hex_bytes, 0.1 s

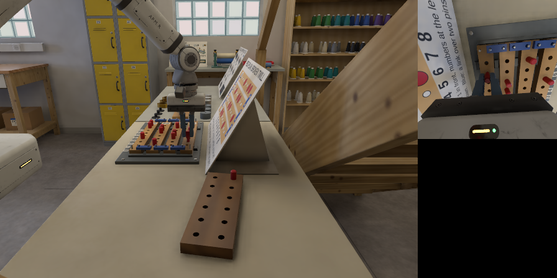R -68 289 836, 1 100 1, -100 1 2, 13. Camera 348, 0 35 94, 100 1 0

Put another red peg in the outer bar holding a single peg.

7FD80081A800800800FEC
